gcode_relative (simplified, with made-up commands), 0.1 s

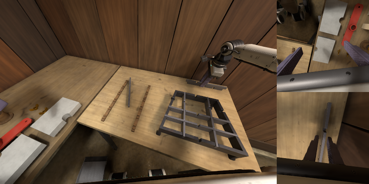R 592 -468 27, 16 -7 -99, 91 -38 17, 26. L 300 390 277, 0 0 -100, 0 100 0, 128. Base. Head -4 48. Camera 149 -5 467, 67 -5 -74, -7 -100 0

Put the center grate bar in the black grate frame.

T1 G91 G1 X0.3 Y-0.1 Z-0.9
